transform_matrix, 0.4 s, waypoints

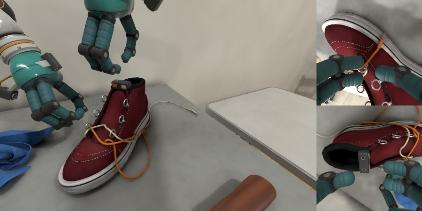R 488 0 988, 19 4 -98, -84 53 -14, 34, tips 0 -26 129, 12 25 131, -12 25 130. L 464 95 887, -31 -49 -81, 95 -11 -30, 14, tips 0 16 129, 12 -15 131, -12 -15 130. Base. Head -12 30. Camera 197 -18 1061, 85 -18 -50, -21 -98 0
right matrix: -0.513 -0.837 0.190 0.488 -0.847 0.529 0.045 0.000 -0.138 -0.138 -0.981 0.988; gripper: 0.034; thumb: 0.000 -0.026 0.129; index: 0.012 0.025 0.131; middle: -0.012 0.025 0.130
left matrix: -0.052 0.948 -0.313 0.464 0.864 -0.114 -0.490 0.095 -0.501 -0.296 -0.814 0.887; gripper: 0.014; thumb: 0.000 0.016 0.129; index: 0.012 -0.015 0.131; middle: -0.012 -0.015 0.130
base: 0.000 0.000 0.000
head: -0.209 0.526

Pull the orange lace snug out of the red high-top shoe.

right matrix: -0.512 -0.836 0.196 0.494 -0.847 0.529 0.047 0.006 -0.143 -0.142 -0.979 0.987; index: 0.012 0.024 0.131; middle: -0.012 0.024 0.130
left matrix: -0.051 0.949 -0.311 0.464 0.865 -0.113 -0.489 0.095 -0.499 -0.294 -0.815 0.887; gripper: 0.013
